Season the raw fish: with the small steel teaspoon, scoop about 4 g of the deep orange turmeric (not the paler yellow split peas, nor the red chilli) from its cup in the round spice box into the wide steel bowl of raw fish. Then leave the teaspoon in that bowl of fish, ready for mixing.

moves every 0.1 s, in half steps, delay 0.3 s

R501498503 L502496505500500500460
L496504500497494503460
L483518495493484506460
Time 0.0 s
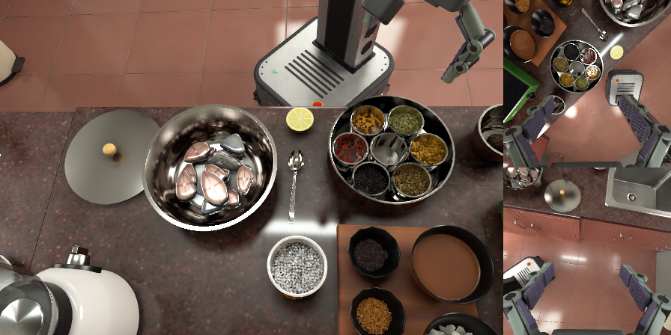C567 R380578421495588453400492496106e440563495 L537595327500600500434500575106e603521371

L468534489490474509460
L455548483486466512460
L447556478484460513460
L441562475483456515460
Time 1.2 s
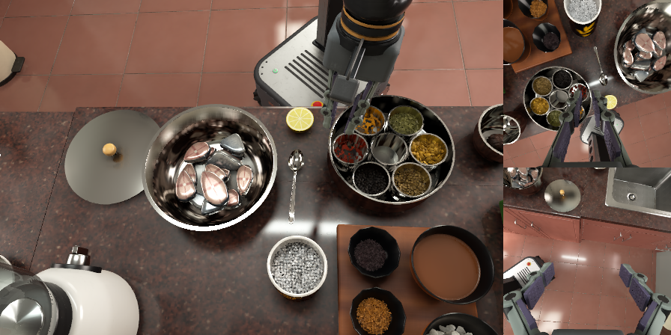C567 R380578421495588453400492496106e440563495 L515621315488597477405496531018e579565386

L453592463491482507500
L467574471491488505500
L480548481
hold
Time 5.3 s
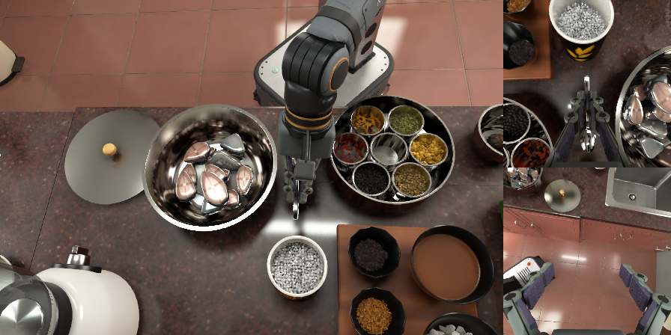C567 R380578421495588453400492496106e440563495 L504639301489587452401492508006e557571390

L577432534450484501500
L581446539451484499500
L584454542449484498500
L585462545449484498500
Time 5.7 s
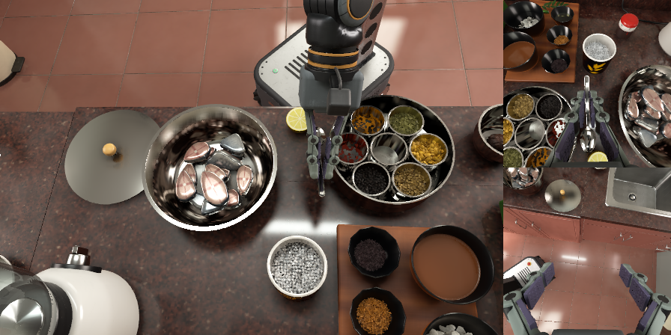C567 R380578422495588453400492496106e440563495 L514627305493574433400493502006e576574400

L583470546448482495500
L578484546448482494500
L568496544453484493500
L551510539459486494500
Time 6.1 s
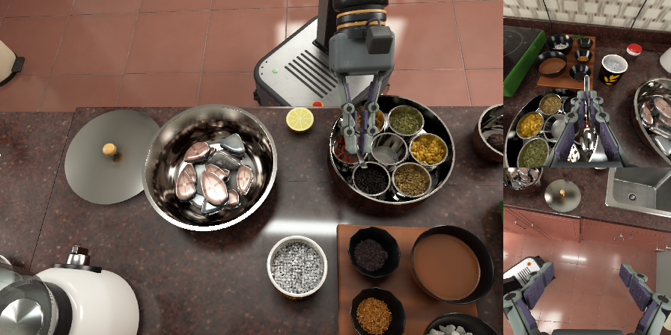C567 R380578422495588453400492496106e440563495 L527621312500554416400493495006e589573411

L533516531469490496500
hold
hold
hold
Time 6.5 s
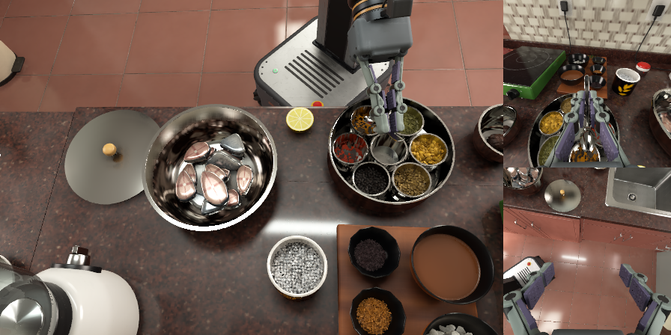C567 R380578422495588453400492496106e440563495 L537622318510531406401495488006e589575421

L504500502
hold
L503500503
L500514506
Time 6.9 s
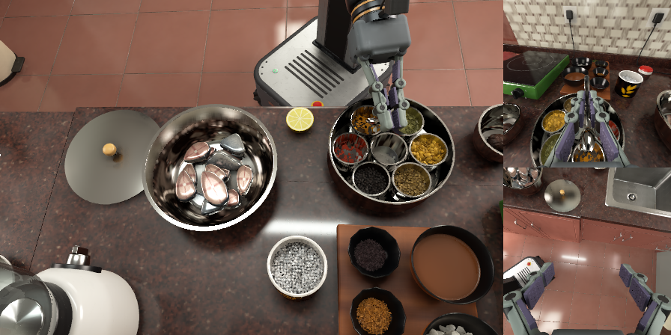C567 R380578421495588453400492496106e440563495 L537623319510529405401495488006e588576423

L500530511497500501500
L499542513
L498546514
L498544514504500502500
